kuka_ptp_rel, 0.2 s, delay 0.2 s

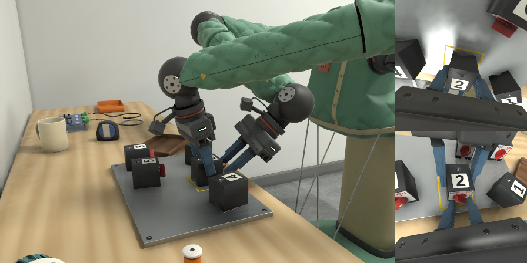R joints 100 -9 -110 89 60 -92 94, 742 301 841, 67 -26 -70, -1 -94 34, 26. L joints 107 45 -116 93 111 -86 41, 798 300 850, -26 0 -97, -1 -100 0, 50. Torso joints 532. Camera 1074 946 1130, -36 -89 -27, -93 38 -2

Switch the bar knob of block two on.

R: PTP_REL {A1 -0.03, A2 -0.04, A3 0.01, A4 -0.10, A5 0.09, A6 -0.05, A7 -0.08}
R: GRIP(0.0)
L: GRIP(39.7)
